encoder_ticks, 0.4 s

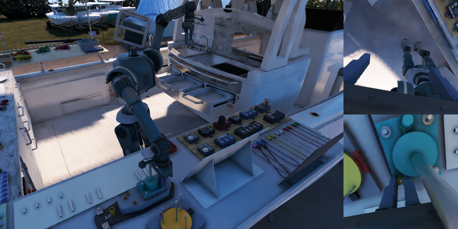R joints -54 129 -5 67 -29 50 103, 426 -594 91, 0 0 -100, -75 66 0, 13. L joints -1 141 37 93 -32 109 -148, 312 275 536, 0 0 -100, 0 -100 0, 110. Torso joints 507. Base. Camera 689 -1257 865, -27 82 -51, 95 31 0
1430,3511,1986,2809,1716,2622,3224,13,2040,3656,2464,3107,1679,3284,361,110,507,0,0,2048

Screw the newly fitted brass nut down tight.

1417,3573,1901,2813,1861,2592,3630,9,2040,3656,2464,3107,1679,3284,361,110,508,0,0,2048
